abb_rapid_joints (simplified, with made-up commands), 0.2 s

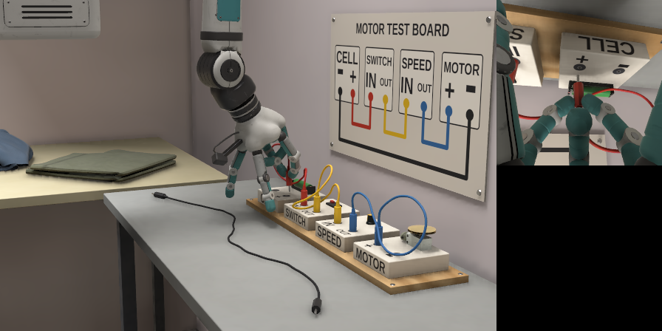R joints -3 57 125 -6 -36 -37, 539 41 84, 55 9 -83, 56 70 44, 76, tips 0 -107 138, 111 -36 129, 7 8 143, 12 -17 93, -14 -2 145. Torso joints 872. Base. Camera -40 -1259 383, 35 92 -20, 93 -36 -1
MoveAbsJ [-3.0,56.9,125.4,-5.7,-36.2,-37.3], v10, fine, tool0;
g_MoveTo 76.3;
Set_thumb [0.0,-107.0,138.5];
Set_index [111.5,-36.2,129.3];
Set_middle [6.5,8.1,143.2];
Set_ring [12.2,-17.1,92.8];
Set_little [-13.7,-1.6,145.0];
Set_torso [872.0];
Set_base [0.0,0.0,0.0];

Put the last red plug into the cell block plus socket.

MoveAbsJ [-2.2,57.3,125.3,-8.4,-35.7,-35.1], v60, fine, tool0;
g_MoveTo 61.3;
Set_index [111.7,-36.4,129.2];
Set_middle [-0.8,3.1,138.0];
Set_ring [12.4,-17.2,92.4];
Set_little [-4.9,1.6,139.8];
Set_base [0.1,0.0,0.0];
